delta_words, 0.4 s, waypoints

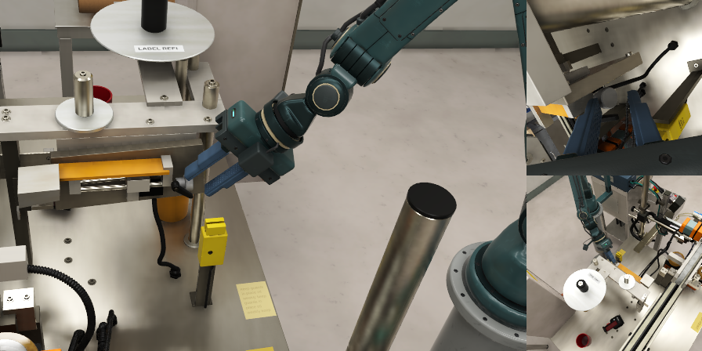R 4 606 686, -67 74 -3, 74 67 4, 30. Camera 829, 9 65 76, 99 -14 0

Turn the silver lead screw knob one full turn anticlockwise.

R left 1 up 5 away 6 tipright 1 close 1
